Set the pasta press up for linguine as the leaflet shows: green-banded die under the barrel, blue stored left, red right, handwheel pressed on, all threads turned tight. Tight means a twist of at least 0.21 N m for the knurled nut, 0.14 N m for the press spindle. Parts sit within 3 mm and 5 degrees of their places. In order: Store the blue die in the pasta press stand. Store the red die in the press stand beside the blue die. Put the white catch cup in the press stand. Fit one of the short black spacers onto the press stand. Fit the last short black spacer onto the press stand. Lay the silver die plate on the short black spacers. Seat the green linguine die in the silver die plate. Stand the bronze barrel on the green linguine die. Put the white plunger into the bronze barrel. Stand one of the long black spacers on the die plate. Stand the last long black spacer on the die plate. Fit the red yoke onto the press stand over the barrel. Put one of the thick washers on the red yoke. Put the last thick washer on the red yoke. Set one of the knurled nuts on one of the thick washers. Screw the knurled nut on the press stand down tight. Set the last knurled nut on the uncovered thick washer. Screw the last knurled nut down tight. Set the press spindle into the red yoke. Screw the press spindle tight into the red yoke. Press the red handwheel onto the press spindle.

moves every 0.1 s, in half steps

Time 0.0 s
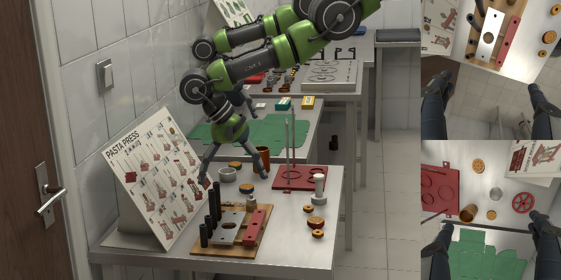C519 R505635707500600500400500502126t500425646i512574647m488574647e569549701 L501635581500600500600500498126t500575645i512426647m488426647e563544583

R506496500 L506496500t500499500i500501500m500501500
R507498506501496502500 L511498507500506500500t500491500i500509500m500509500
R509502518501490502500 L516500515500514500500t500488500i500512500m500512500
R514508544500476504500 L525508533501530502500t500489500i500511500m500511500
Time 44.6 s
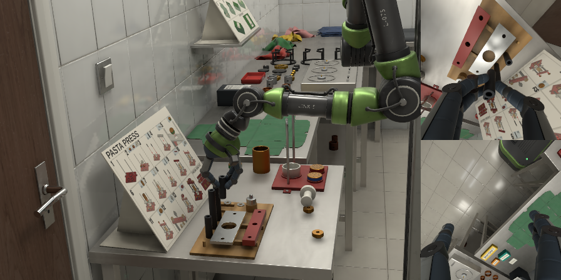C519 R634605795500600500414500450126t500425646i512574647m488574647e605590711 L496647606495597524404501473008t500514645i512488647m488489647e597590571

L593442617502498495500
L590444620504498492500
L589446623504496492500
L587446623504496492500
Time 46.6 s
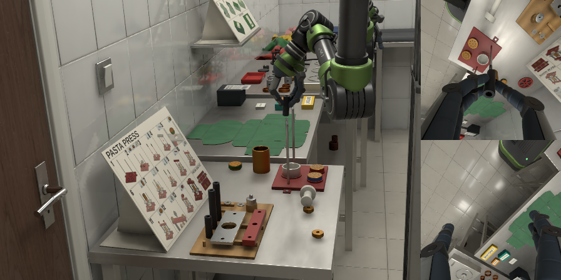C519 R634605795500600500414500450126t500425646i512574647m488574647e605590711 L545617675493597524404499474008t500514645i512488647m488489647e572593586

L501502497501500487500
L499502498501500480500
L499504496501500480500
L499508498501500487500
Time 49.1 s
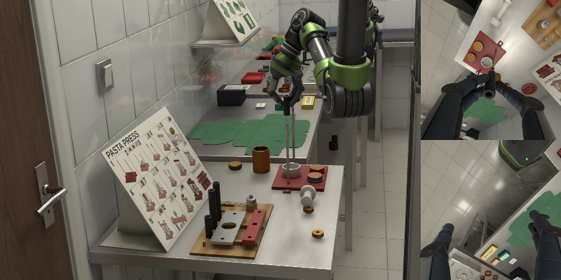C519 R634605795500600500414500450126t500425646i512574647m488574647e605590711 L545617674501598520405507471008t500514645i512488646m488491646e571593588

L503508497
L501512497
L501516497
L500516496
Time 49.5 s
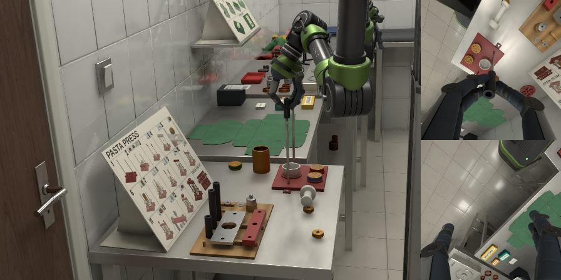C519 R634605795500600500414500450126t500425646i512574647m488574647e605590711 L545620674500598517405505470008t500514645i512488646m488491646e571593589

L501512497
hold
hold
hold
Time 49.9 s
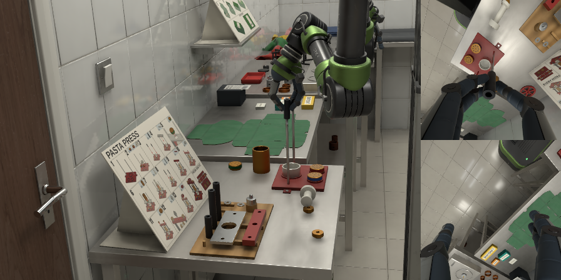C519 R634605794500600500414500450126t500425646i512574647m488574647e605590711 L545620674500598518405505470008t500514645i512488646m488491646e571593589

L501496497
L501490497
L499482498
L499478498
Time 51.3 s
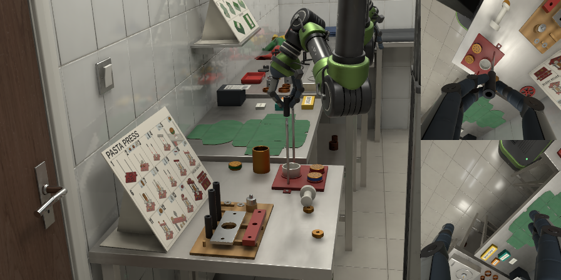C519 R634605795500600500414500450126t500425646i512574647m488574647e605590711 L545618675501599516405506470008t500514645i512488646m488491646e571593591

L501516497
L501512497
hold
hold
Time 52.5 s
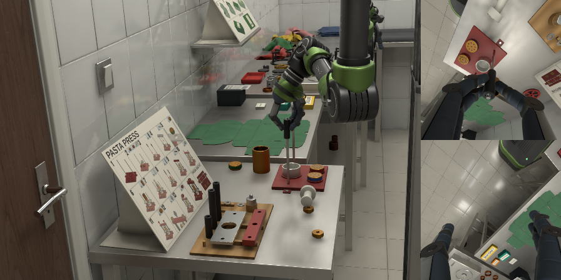C519 R634605795500600500414500450126t500425646i512574647m488574647e605590711 L545637675496596529405506469008t500514645i512488647m488490647e572594580

L503592490529500508500
L504594492517500504500
L502596495
L502598495
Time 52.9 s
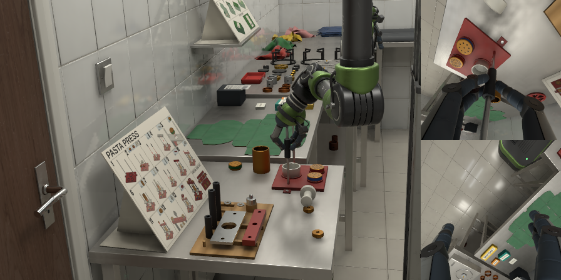C519 R634605795500600500414500450126t500425646i512574647m488574647e605590711 L545653675494592538405506470008t500514645i512488646m488490647e573594573

L502596495
L502590493
L502582493
L502564493
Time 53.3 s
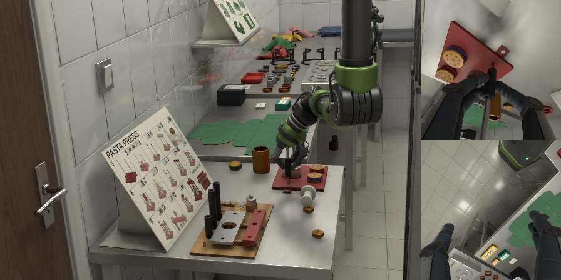C519 R634605795500600500414500450126t500425646i512574647m488574647e605590711 L545668675494592539405506470008t500514645i512489646m488490647e572594574

L502544495
L502524495
hold
hold
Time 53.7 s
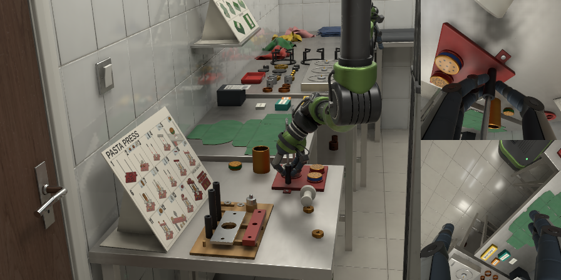C519 R634605795500600500414500450126t500425646i512574647m488574647e605590711 L545672675494592539405506470008t500514645i512489646m488490647e572594576

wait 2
Lt500494498i500506498m500505498
Lt500499500i500501500m500499500
Lt500502500i500499500m500498500
L500500496t500503500i500497500m500497500
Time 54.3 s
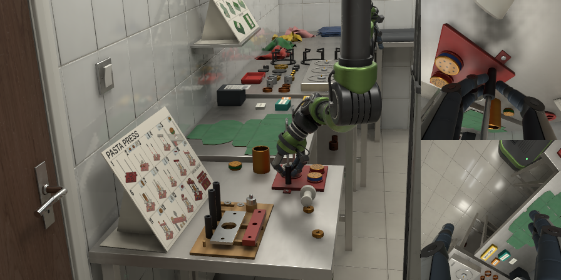C519 R634605795500600500414500450126t500425646i512574647m488574647e605590711 L545673674494592539405506470012t500517646i512487647m488487648e572594576

Lt500503500i500496500m500497500
Lt500507500i500491500m500490499
Lt500505500i500493500m500490499
Lt500503500m500493499
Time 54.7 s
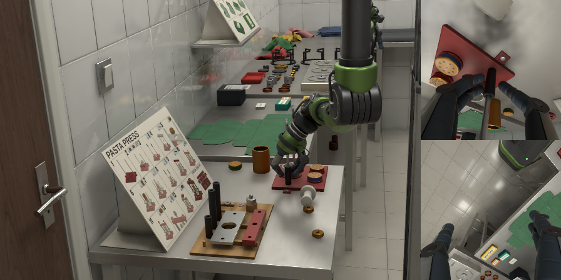C519 R634605795500600500414500450126t500425646i512574647m488574647e605590711 L545673674494592539405506470026t500522645i512480647m488479647e572594576

Lm500498500
Lm500501500
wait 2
L501486497t500508500i500491500m500492500
L501470497t500511500i500488500m500489500
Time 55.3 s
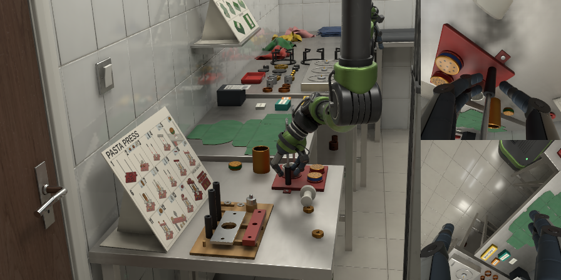C519 R634605795500600500414500450126t500425646i512574647m488574647e605590711 L545671674494592539405506470033t500526646i512476647m488476647e572594576

L501450497
L500436496
L503444486498504501500
L505460473496508501500
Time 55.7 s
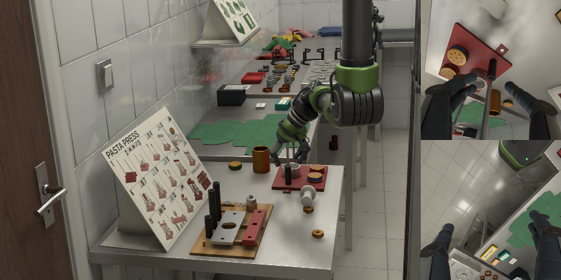C519 R634605795500600500414500450126t500425646i512574647m488574647e605590711 L545662673494592538404506471049t500533646i512467647m488468647e573594573

L507482450494512502500
L504496430494516502500
L485502408494516500500
L461500391493512498500
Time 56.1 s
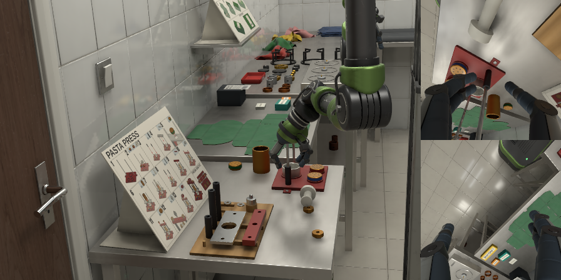C519 R634605795500600500414500450126t500425646i512574647m488574647e605590711 L544661661497594535402504479049t500533646i512467647m488468647e574593563

L435496379493504494500
L417492375495498493500
L407492372497494493500
L403492372498494494500
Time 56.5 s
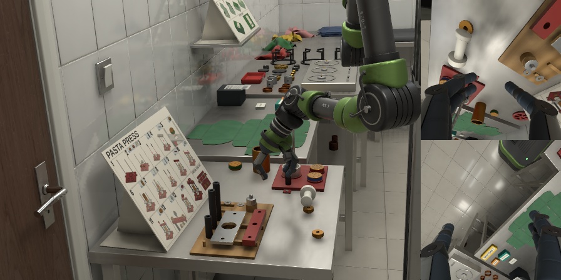C519 R634605795500600500414500450126t500425646i512574647m488574647e605590711 L531660640501595533403508479049t500533646i512467647m488468647e584589551

L404494369498492494500
L403496368497490497500
L406500369496490500500
L403504374494492502500
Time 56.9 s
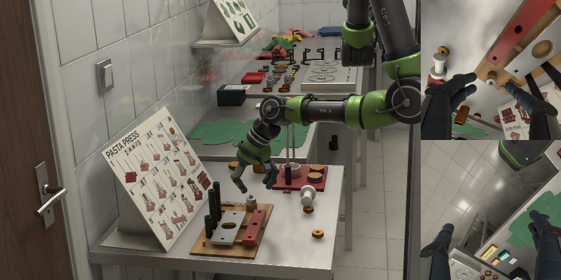C519 R634605795500600500414500450126t500425646i512574647m488574647e605590711 L515660618502595531404511474049t500533646i512467647m488468647e600587557

L392504384493494505500
L380506398493496509500
L375504419492500512500
L379504439490502514500
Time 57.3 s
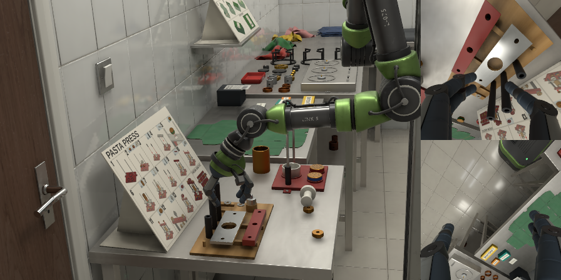C519 R634605795500600500414500450126t500425646i512574647m488574647e605590711 L495661602497596528404506472049t500533646i512467647m488468647e598590572

L402502460492504512500
L431502475495502508500
L463500486
hold
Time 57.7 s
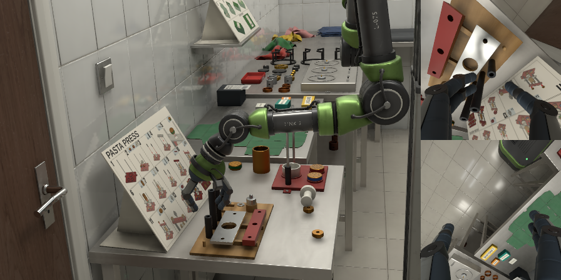C519 R633605795500600500414500450126t500425646i512574647m488574647e605590711 L484661598494597525404501474049t500533646i512467647m488468647e589592576

hold
hold
hold
hold
L502508499t500495500i500505500m500506500
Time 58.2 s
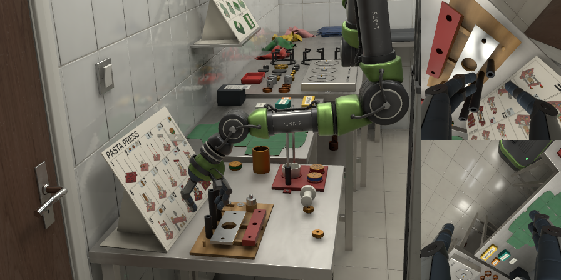C519 R634605795500600500414500450126t500425646i512574647m488574647e605590711 L484661598493597525404500473049t500533646i512467647m488468647e588592576

L500518500
L500532500500502500500t500495500i500505500
L500540500t500495500i500505500m500506500
L499546498t500495500i500505500m500506500
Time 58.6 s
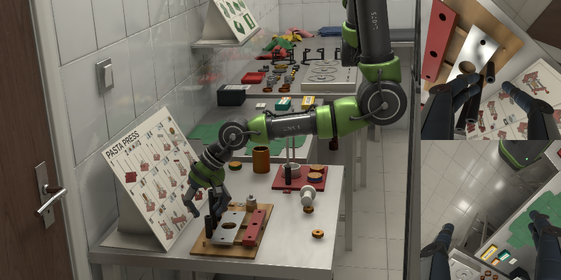C519 R634605795500600500414500450126t500425646i512574647m488574647e605590711 L484666598494597525403500474036t500527646i512473647m488475647e587593576

L499544498501500502500t500495500i500505500m500506500
L501538497t500495500i500505500m500506500
L501530497t500495500i500505500m500506500
L501520497t500495500i500505500m500506500
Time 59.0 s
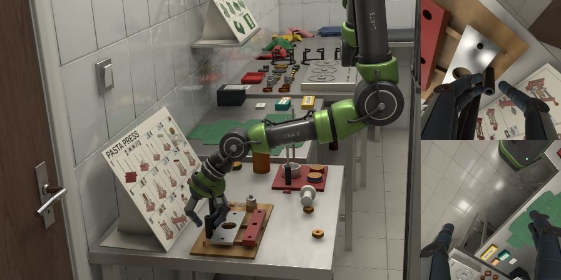C519 R634605795500600500414500450126t500425646i512574647m488574647e605590711 L483673598493597525403500474024t500521646i512479647m488482647e586593576

Lt500495500i500505500m500506500
Lt500495500i500505500m500506500
Lt500495500i500505500m500506500
Lt500495500i500505500m500506500
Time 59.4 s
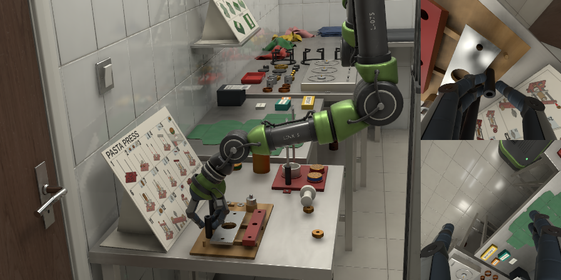C519 R634605795500600500414500450126t500425646i512574647m488574647e605590711 L483674598493597525403500474013t500516646i512484647m488488647e585593576

Lt500495500i500505500m500506500
Lt500499500i500501500m500502499
Lt500495497i500504498m500505497
L501492497t500490495i500508496m500509495
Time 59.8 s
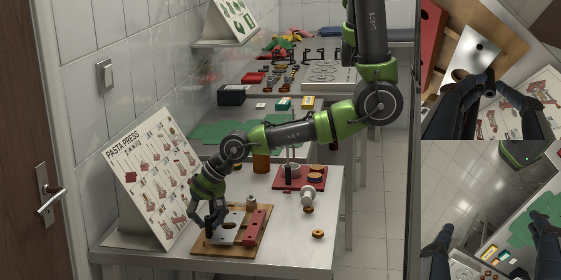C519 R634605795500600500414500450126t500425646i512574647m488574647e605590711 L483674598493597525403500474010t500514645i512486647m488489647e585593576

L501478497t500486494i500510496m500511495
L502464499
L504454499t500492497i500507498m500506498
L520454503500504500500
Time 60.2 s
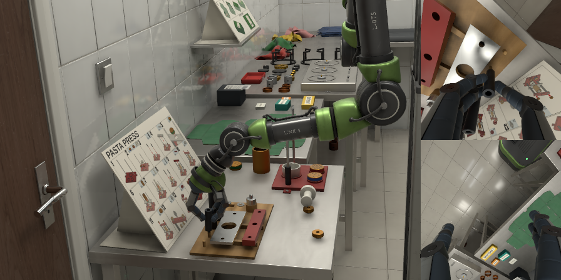C519 R634605795500600500414500450126t500425646i512574647m488574647e605590711 L484668598493597525403500474008t500513645i512486647m488490647e587593576

L548462508500510500500
L584470513500516500500i500508497m500507497
L616474518500522500500
L638474525500526500500
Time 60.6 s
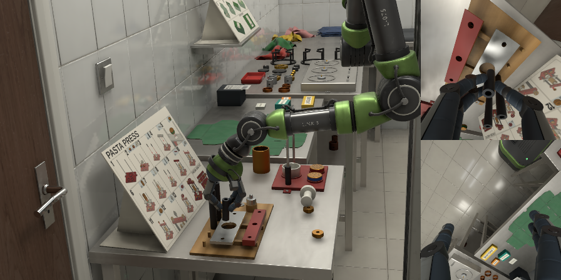C519 R634605795500600500414500450126t500425646i512574647m488574647e605590711 L498662601495597525401499484008t500513645i512486647m488490647e598590573

L646472537500526500500
L642468547500524500500t500491496i500509496m500508497
L627462559500518500500t500490496i500510496m500509497
L610456570500514500500t500489495i500511495m500510496
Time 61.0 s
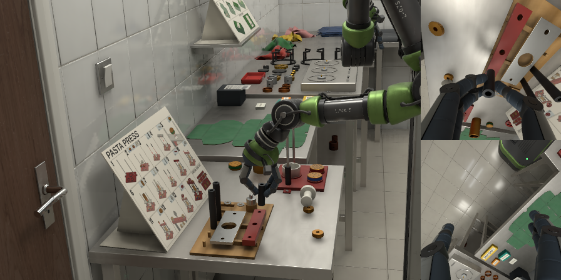C519 R634605795500600500414500450126t500425646i512574647m488574647e605590711 L522657610498597524400499497008t500513645i512486646m488490647e613582558

L592452581i500511496
L578450588502504499500
L568444602
L565438617502498499500
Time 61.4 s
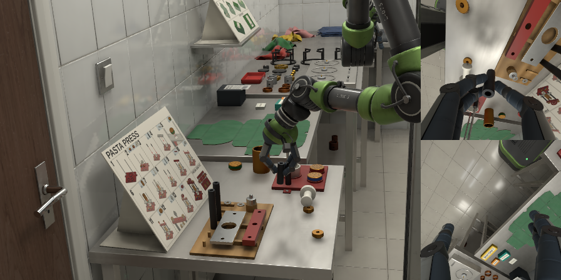C519 R634605794500600500414500450126t500425646i512574647m488574647e605590711 L535648625498597525400499499008t500513644i512486646m488490647e598581538

L565432627
L563430632501498497500
L561428633
L557428635500504496500
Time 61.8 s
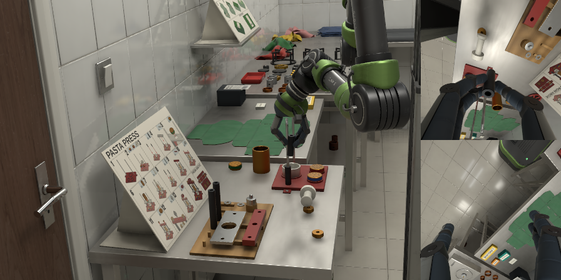C519 R634605795500600500414500450126t500425646i512574647m488574647e605590711 L545636648498597525400499498008t500513644i512486646m488490647e578588546

L553428634499508496500t500490496m500509496
L548430634499514496500t500494498i500508497m500507497
L541434638499520496500
L534438641500526496500t500493498
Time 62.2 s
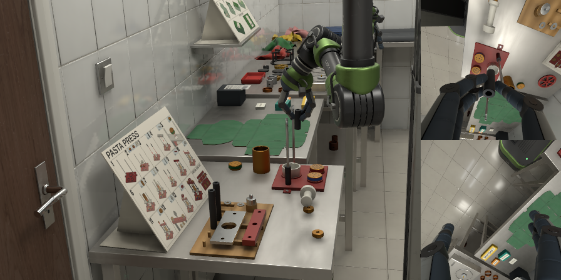C519 R634605795500600500414500450126t500425646i512574647m488574647e605590711 L553625671502597524400501506008t500513645i512486646m488490646e572593570

L523448647501528497500m500506498
L514458651500526500500
L505470645501522502500t500491497
L499480635501518504500t500490496i500509496m500508497
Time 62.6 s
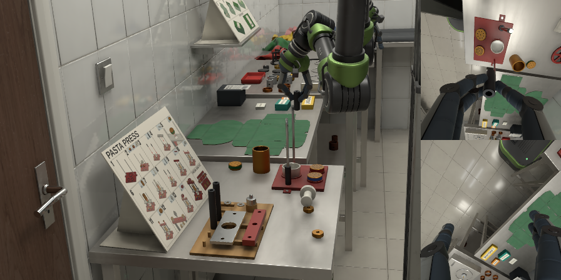C519 R634605795500600500414500450126t500425646i512574647m488574647e605590711 L555618697506597523402501521008t500513645i512486646m488490647e572592596

L495488607503512503500t500489495i500511496m500509496
L496494574503508503500
L497498542
Lt500490496
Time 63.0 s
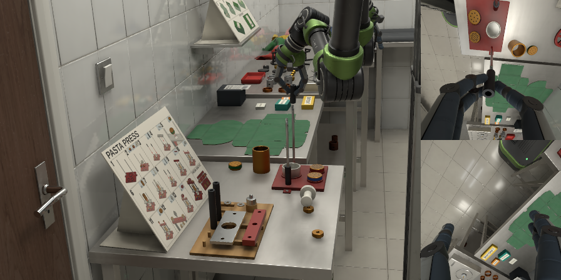C519 R634605795500600500414500450126t500425646i512574647m488574647e605590711 L554618710506597523403499526008t500513645i512486646m488490646e571589609

Lt500493498i500508497m500506498
hold
hold
L501498497497500499500
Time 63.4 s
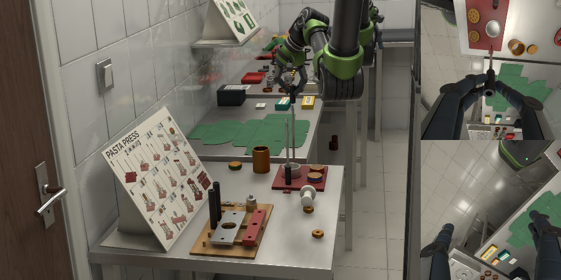C519 R634605795500600500414500450126t500425646i512574647m488574647e605590711 L554618710506597524403499526008t500514645i512486646m488490647e571588609

L499500498493500498500
L500500500490500497500
L498502501489500498500
L499506498
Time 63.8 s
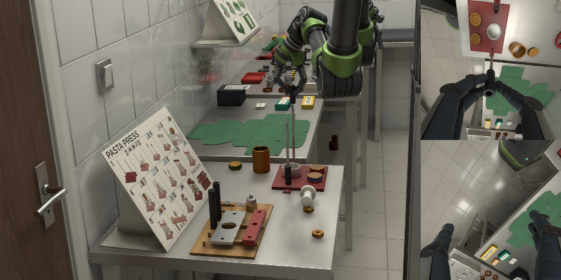C519 R634605795500600500414500450126t500425646i512574647m488574647e605590711 L554618710507598518403502526008t500514645i512486646m488490647e571587612

L499510498
L500516496
L500516496
L501512497
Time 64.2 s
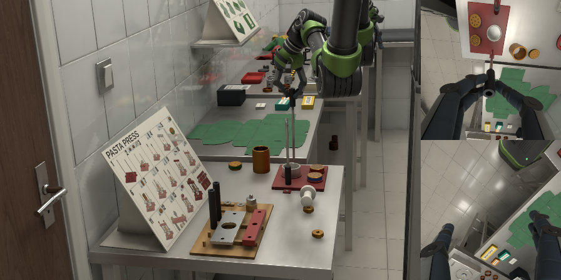C519 R634605795500600500414500450126t500425646i512574647m488574647e605590711 L554621710507598517403502525008t500514645i512486646m488490647e571587612

hold
hold
L501498497
hold
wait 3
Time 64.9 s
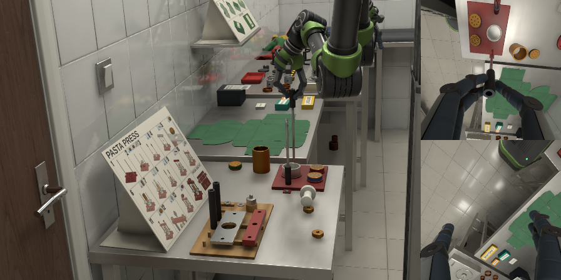C519 R634605795500600500414500450126t500425646i512574647m488574647e605590711 L554621710507598517403502525008t500514645i512486646m488490647e571587612

hold
L501498497
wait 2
L501510497
L500526496
L500550496
L500568496504500499500
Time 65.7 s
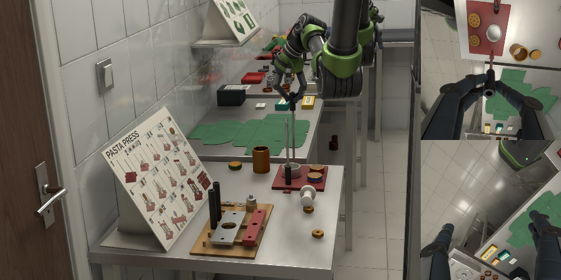C519 R634605795500600500414500450126t500425646i512574647m488574647e605590711 L554625710507598517403502526008t500514645i512486646m488490647e571588611

L500582494519500495500
L499590492535500491500
L501592491535500491500t500491496i500509496m500507497
L501592491527500492500t500490496i500510496m500508497
